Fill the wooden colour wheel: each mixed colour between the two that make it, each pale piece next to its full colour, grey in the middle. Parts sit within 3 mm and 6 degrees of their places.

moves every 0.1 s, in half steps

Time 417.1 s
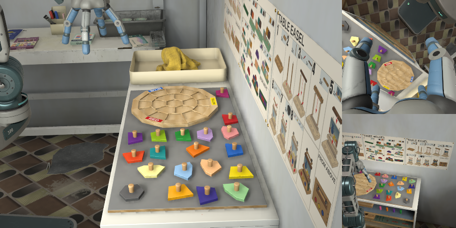C528 R443591541500600500512500599160t500407658i593500658m500593658r407500658e377545521

hold
B504500501
B514500504
B527500507
B539500510
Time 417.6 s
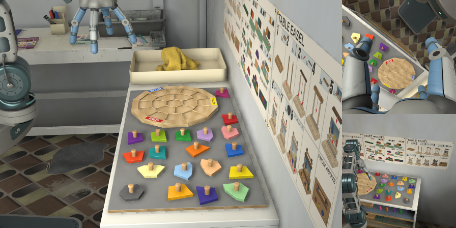C528 R451590542500600500510500599160t500407658i593500658m500593658r407500658e383545521

B549501513
B556501516
B561501516
B562501515
B560501516
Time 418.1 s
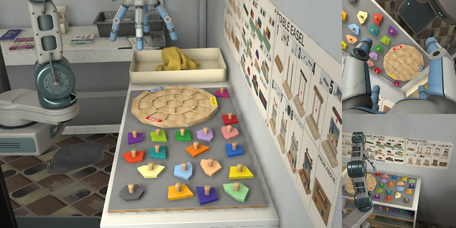C528 R482591547500600500504500600160t500407658i593500658m500593658r407500658e414545522

B554501514
B545501511
B534500508
B521500504
B509500502
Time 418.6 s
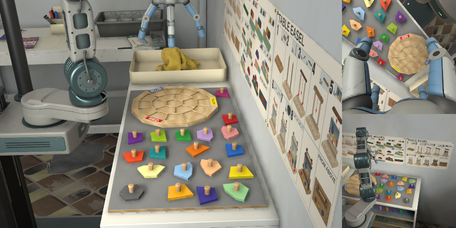C528 R501591550500600500501500600160t500407658i593500658m500593658r407500658e436545523

hold
hold
hold
R500502500t500501500i499500500m500499500r501500500
R500510498t500512500i488500500m500488500r512500500
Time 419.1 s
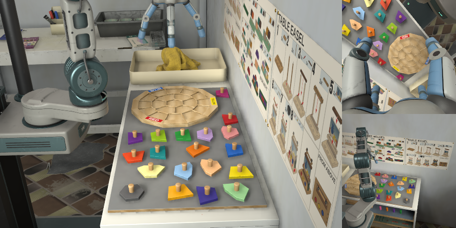C528 R501591550500600500501500600160t500408658i592500658m500592658r408500658e437545523

R499522494
R497542486t500511499i489500499m500489499r511500499
R492560477500502500500t500511499i490500499m500490499r510500499
R489578462t500512500i489500500m500489500r511500500
R484590444500504500500t500512500i488500500m500488500r512500500
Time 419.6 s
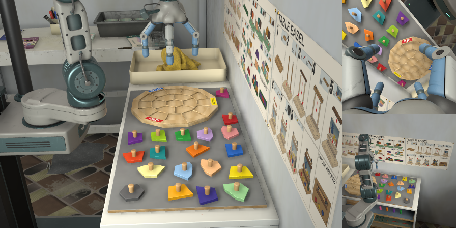C528 R499606544500600500502500600126t500429657i574500658m500574658r426500658e432545520

R480592427t500513500i488500500m500488500r512500500
R477584413500504500500t500512500i488500500m500488500r512500500
R472574404t500512500i488500500m500488500r512500500
R470564396500504498500t500512500i488500500m500488500r512500500
R467556393500504498500t500512500i488500500m500488500r512500500
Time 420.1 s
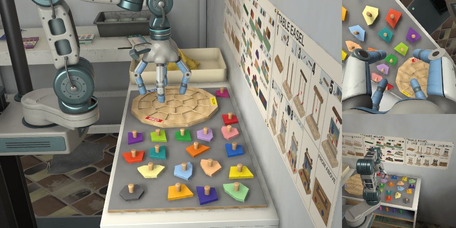C528 R492627520500600500505500600089t500448657i556500658m500556658r444500658e423546511

R467548389500504500500t500512500i488500500m500488500r512500500
R468542386500504500500t500512500i488500500m500488500r512500500
R468538384t500512500i488500500m500488500r512500500
R467534382498502499500t500512500i488500500m500488500r512500500
R467530382498504499500t500512500i487500500m500487500r513500500
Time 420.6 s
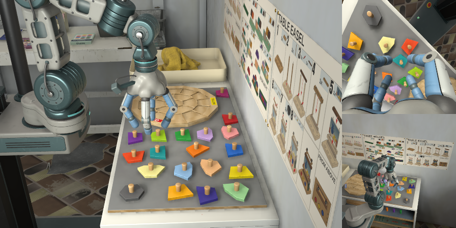C528 R483637489500600501508499600052t500467658i538500658m500538658r462500658e418545505

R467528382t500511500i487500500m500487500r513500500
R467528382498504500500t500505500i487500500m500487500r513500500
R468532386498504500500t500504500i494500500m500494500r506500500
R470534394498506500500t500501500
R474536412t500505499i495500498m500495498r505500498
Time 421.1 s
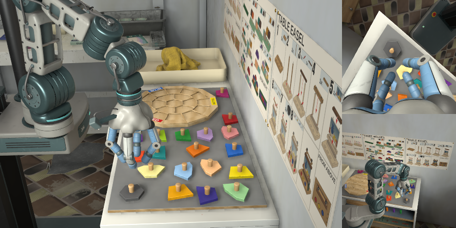C528 R474646460499600501512499599031t500476658i526500658m500526658r474500658e421546495

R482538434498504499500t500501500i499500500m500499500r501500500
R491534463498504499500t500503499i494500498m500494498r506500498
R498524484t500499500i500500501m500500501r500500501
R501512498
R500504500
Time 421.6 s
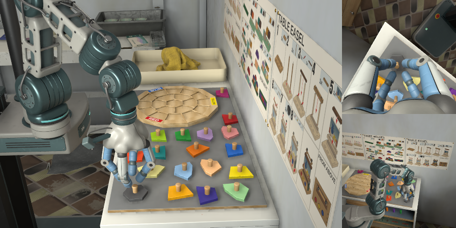C528 R472653453500600500514500599027t500477657i523500658m500523658r477500658e424547489

hold
hold
R512500497
R525500494
R542500488
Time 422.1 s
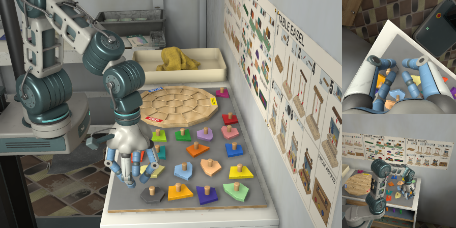C528 R475653452500600500514500599028t500477657i524500658m500524658r476500658e426547488

R554500485
R548500486
R533500490
R515500494
hold
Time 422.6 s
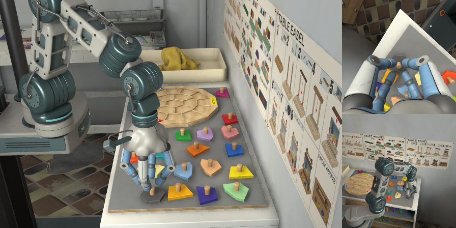C528 R484653449500600500514500599028t500477657i524500658m500524658r476500658e434550485

hold
hold
R503504503
R508510506
R508522506
R505530505t500504501i494500500m500494500r506500500
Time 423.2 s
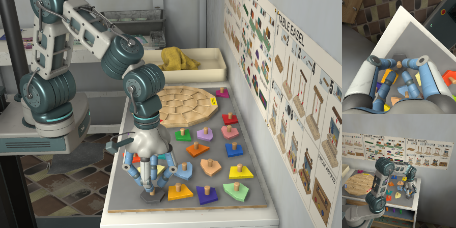C528 R486655450500600500514500599028t500477657i524500658m500524658r476500658e436550485

R500530502502502500500
R500526500t500505500i494500499m500494499r506500499
R500514498t500506499i494500499m500494499r506500499
Rt500506500i494500500m500494500r506500500
Rt500505500
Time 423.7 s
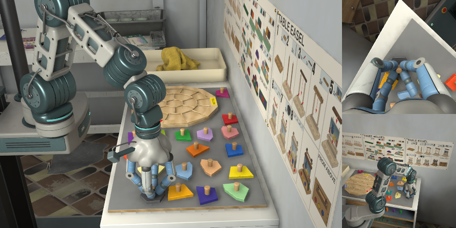C528 R486660450500600501514499599012t500484658i516500658m500516658r484500658e438551483

Rt500502498i497500498m500497498r503500498
Rt500507495i489500493m500489493r511500493
Rt500511492i482500488m500481488r518500488
Rt500513493i480500488m500480488r520500488
R500490500t500511494
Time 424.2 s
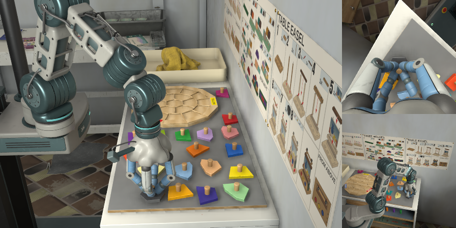C528 R486660450500600501514499599008t500487656i513500656m500513656r487500656e438551483

R500476502
R500456510500498500500
R504442524
R506444558498494500500
R510460592499492502500
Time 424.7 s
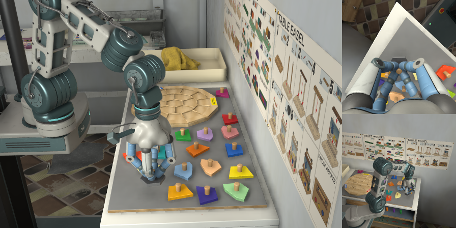C528 R486649456501600500512500599008t500487656i513500656m500513656r487500656e433548490

R515480618499490502500
R514494626499488502500
R513500629499488502500
R513500629500488502500
R515500628500488502500
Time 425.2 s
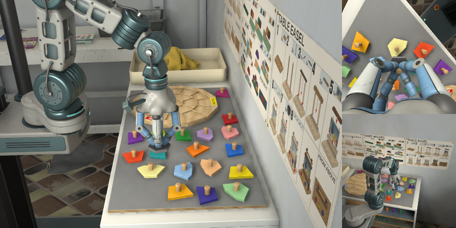C528 R490646488499600498502502600008t500487656i513500656m500513656r487500656e429545503

R514500626500488502500
R515500628500488502500e517500529
R515500628501488504500
R514500626500488502500
R515500628499488502500
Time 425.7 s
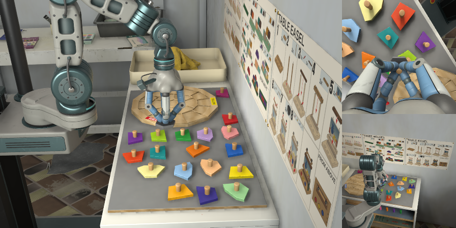C528 R494646522498600497491503600008t500487656i513500656m500513656r487500656e434545513

R513500629499488502500
R515500628500488502500
R514500626500488502500
R514500626500490502500
R514502624500490502500
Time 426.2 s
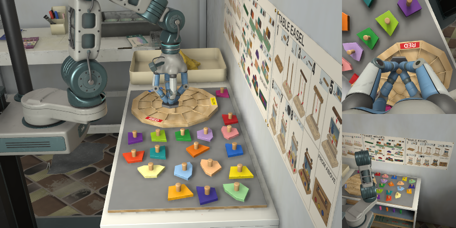C528 R498646555496600495481504598008t500487656i513500656m500513656r487500656e446546528

R513508618500488502500
R510524592500490500500
R507538562500494500500
R503538530
R503528512
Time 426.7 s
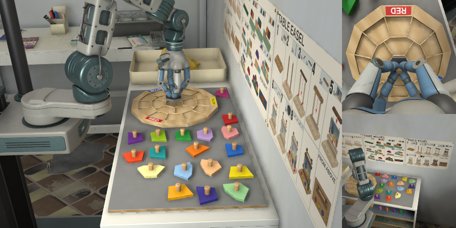C528 R501653577495600494474505597008t500487656i513500656m500513656r487500656e456549543

R500514502
hold
hold
R500500498502500500500
hold
